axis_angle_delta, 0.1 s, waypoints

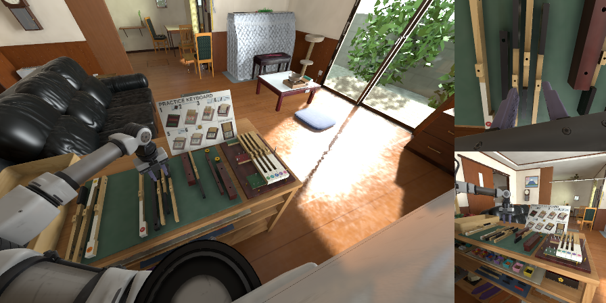R 699 100 123, 0 0 -100, 30 -95 0, 38. Base. Camera 245 -30 657, 65 -25 -72, -37 -93 0

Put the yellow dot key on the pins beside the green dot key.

position: -0.3 14.9 0.0; rotation: 0.01 0.00 1.00 37.6
base: 0.0 0.0 0.0
